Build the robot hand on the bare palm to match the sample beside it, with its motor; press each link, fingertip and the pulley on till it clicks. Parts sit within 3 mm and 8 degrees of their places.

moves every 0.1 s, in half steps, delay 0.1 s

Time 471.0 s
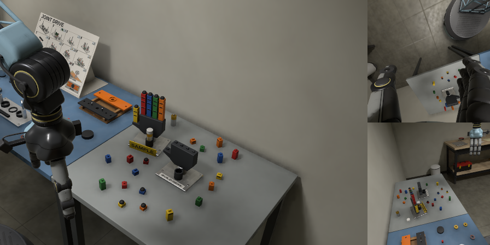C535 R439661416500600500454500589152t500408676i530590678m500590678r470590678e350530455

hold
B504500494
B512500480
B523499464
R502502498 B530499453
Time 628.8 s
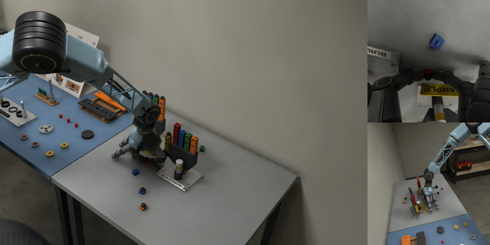C535 R484750538502598517407496536014t500479657i530619662m500516659r470619662e424601469

R512420464500508500500i500492506r500492506
R520410444502512500500i500492505m500477486r500492505
R528410434502516500500i500492505r500492505
R538408436500518500500i500492505r500492505
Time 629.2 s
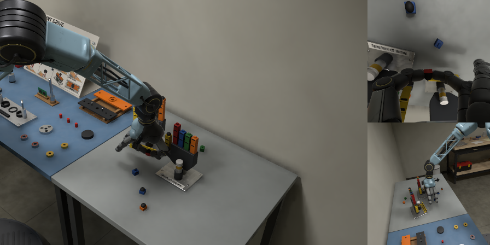C535 R487733529504598518410496543014t500479657i530609669m500516660r470609669e415593464

R542404452500518502500i500492505r500492505
R550402480500520502500i500492504m500477486r500492505
R558404504500520500500i500495502r500493504
R560412532500520500500
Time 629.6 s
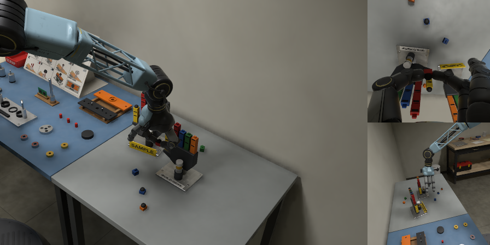C535 R497712521506598517417496555014t500479657i530599674m500516660r470600674e406586461

R558422544498518500500i500496501r500498501
R548440544498514500500
R536460538500510500500
R522484524500506500500
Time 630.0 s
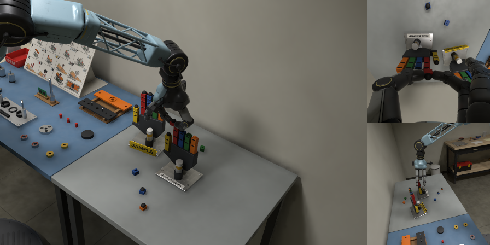C535 R508697529508598516424496565014t500479657i530595676m500516660r470597676e408584469

R512500512
R504506506
R502504500
hold
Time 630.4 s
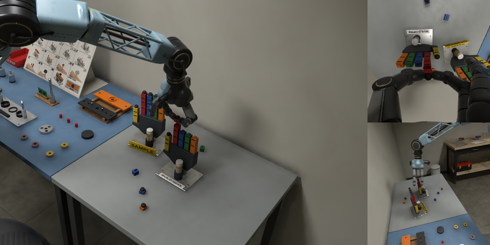C535 R511697532508598515425496566014t500479657i530594676m500516660r470597676e410585472

hold
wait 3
R500502500
R498504498
R498506498502500498500
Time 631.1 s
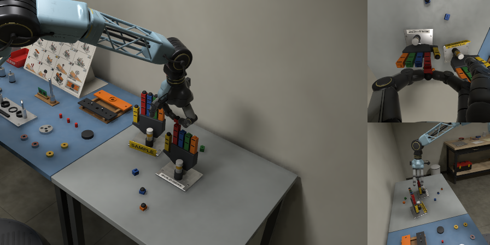C535 R511697532508598516425496566014t500479657i530594676m500516660r470597676e410586472

R500508498
R500510498500500500500
R500512500
R498516500
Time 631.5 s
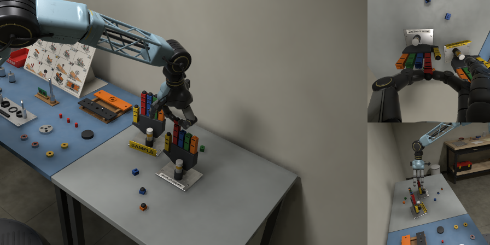C535 R511698532509598516425496566014t500479657i530594676m500516659r470597676e410586471

R498520500
R500522500
R500522502
R500522500
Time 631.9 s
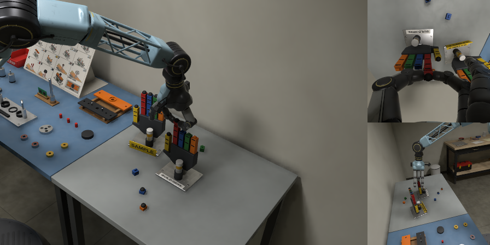C535 R511700532509598516425496566013t500480656i530594676m500516658r470597676e411586471

R500500500500500500500
hold
hold
hold
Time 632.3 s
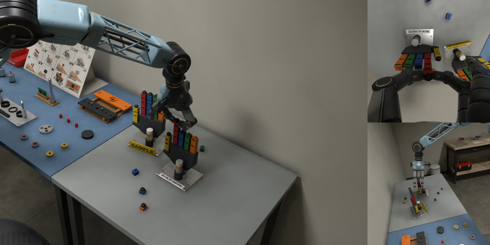C535 R511700532510598516425496566013t500479656i530594676m500516659r470597676e411586471

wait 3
R498506500
R498508500
R500512500500500502500
R500514500
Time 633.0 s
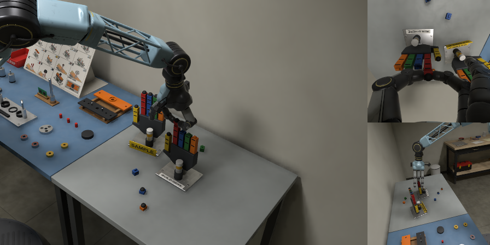C535 R511700532510598516425497566013t500479656i530594676m500516658r470597676e411586471

R500516500
R498518500
R498520500
R498522500
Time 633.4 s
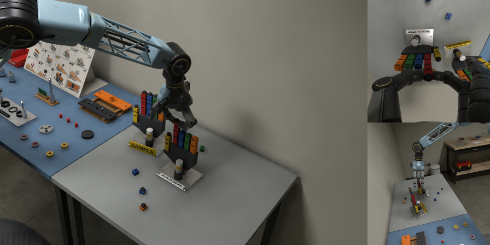C535 R511700532509598516425496566013t500480655i530594676m500516658r470597676e411586471

R500524500
R500526500
R502502500500500500500
R500500500
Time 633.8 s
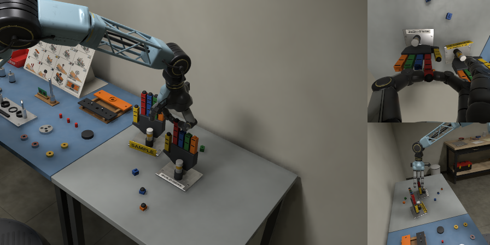C535 R511701532510598516425497566013t500480654i530594676m500516657r470597676e411587471

hold
hold
R500506500
hold
hold
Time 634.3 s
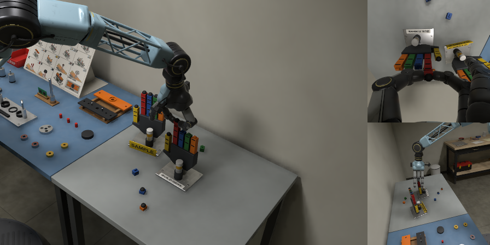C535 R511700532510598516425497566013t500480655i530594676m500516658r470597676e411586471

R498508500500502502500
R498510500
R498514500
R498516500
R498518500
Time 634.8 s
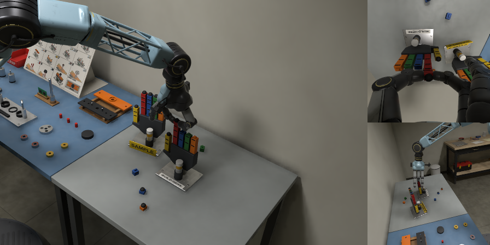C535 R511701532509598516425496566013t500480655i530594676m500516658r470597676e411586471

R498520500
R498522500
R498526500
R498528500
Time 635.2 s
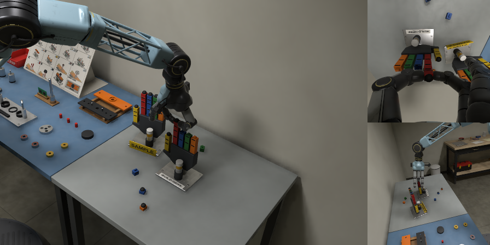C535 R511701532510598516425497566013t500480654i530594676m500516658r470597676e411586471

R498530500
R498532500
R500502500
hold
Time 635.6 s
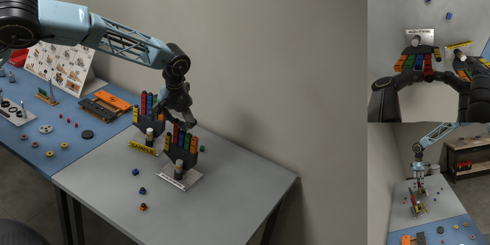C535 R511701532510598516425497566013t500481653i530594676m500517657r470597676e411587471

hold
hold
R500506500500500500500
hold
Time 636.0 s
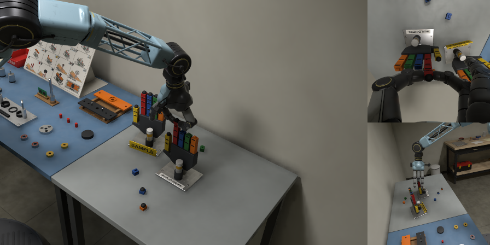C535 R511701532509598516425496566013t500480655i530594676m500517658r470597676e411586471

R498506500
R498500500
R498496500
R498492500
R500488500
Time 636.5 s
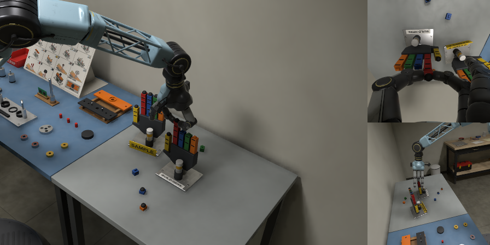C535 R511700532509598516425496566013t500480656i530594676m500516659r470597676e411586472

R500486500t500514492r500499500
R500488500
hold
Rm500478487r500498500
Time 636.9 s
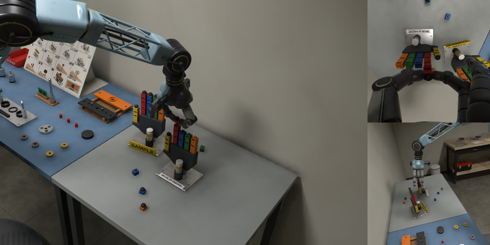C535 R511698532509598516425496566013t500479656i530594676m500516659r470596676e410585472

hold
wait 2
R496496494
R492494486502500502500
R480508466
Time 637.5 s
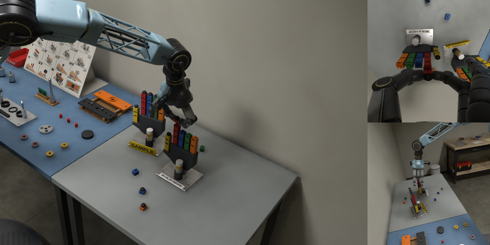C535 R510697531509598516425496566013t500479656i530594676m500516659r470594676e409585471

R470532446504500504500
R464552428504500506500
R464566418506500506500
R470574414506500506500
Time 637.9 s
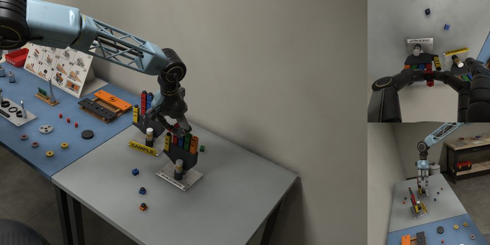C535 R505703521507598518425493566013t500479656i530594676m500516659r470594676e406585464

R480574414506500506500
R498578414506500508500
R514580416504500508500
R530580420504500506500
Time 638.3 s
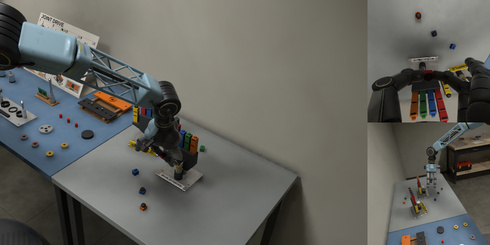C535 R500719503502597523426486566013t500479656i530594676m500516659r470594676e407593451

R542578424504500506500
R554576428504500506500t500514492m500478488
R560574434504500504500
R556566446504500502500
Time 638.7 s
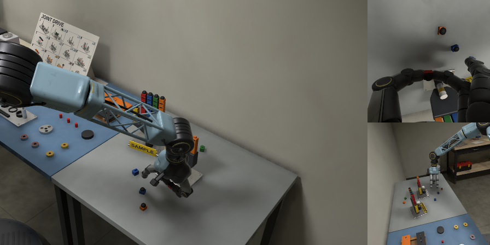C535 R509736486497596526427480565013t500479656i530594676m500516659r470594676e416610441

R546556458502502502500
R530540474
R514526490
R504512498
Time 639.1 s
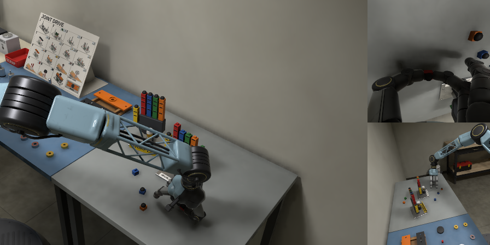C535 R519748477494596529427476565013t500480656i530594676m500516659r470594676e424626438

hold
hold
hold
R500500500
